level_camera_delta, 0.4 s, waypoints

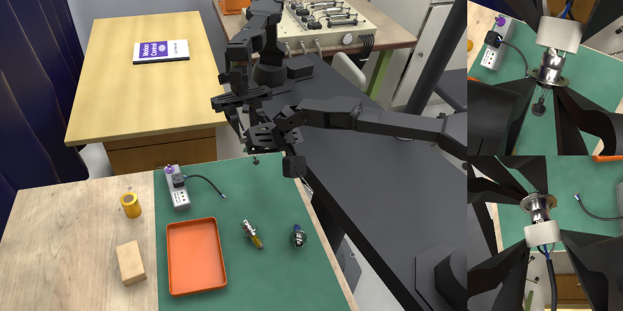R 29 551 632, 9 97 -23, -93 0 -38, 34. L 49 574 579, -47 84 27, 84 34 43, 18. Camera 716, 0 71 70, 100 0 0

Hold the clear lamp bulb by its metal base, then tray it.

R497504497500503501490 L498504498501495498490
